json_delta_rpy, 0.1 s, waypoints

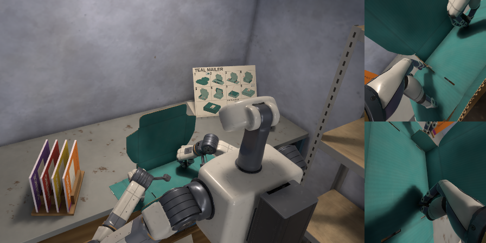R 550 -131 864, 31 -22 -92, 60 80 1, 0, tips 13 31 123, 22 41 122, 6 44 123, -10 43 56, -22 42 51. L 490 130 879, 16 -6 -99, -92 34 -17, 96, tips 15 12 122, 23 -105 124, 7 -106 125, -10 -40 66, -21 -39 60. Base. Camera -474 625 1923, 69 -49 -54, -53 -84 8

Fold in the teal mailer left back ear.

{"right": {"position": {"x": 1.5, "y": -1.5, "z": -13.5}, "rotation": {"roll": 0.0, "pitch": 0.4, "yaw": -0.2}, "thumb": {"thumb_x": 6.9, "thumb_y": 37.9, "thumb_z": -18.9}, "index": {"index_x": -4.9, "index_y": -13.2, "index_z": -8.1}, "middle": {"middle_x": -1.9, "middle_y": -15.5, "middle_z": -10.1}, "ring": {"ring_x": -0.1, "ring_y": 0.2, "ring_z": -0.4}, "little": {"little_x": 0.7, "little_y": -0.8, "little_z": 0.7}}, "left": {"position": {"x": -0.7, "y": -6.6, "z": -0.3}, "rotation": {"roll": 0.0, "pitch": 0.1, "yaw": -0.1}, "thumb": {"thumb_x": 0.0, "thumb_y": 0.1, "thumb_z": 0.0}, "index": {"index_x": 0.4, "index_y": 0.2, "index_z": 0.3}, "middle": {"middle_x": 0.0, "middle_y": -0.2, "middle_z": 0.0}, "ring": {"ring_x": -0.1, "ring_y": -0.4, "ring_z": 0.4}, "little": {"little_x": -0.1, "little_y": -0.1, "little_z": -1.6}}}
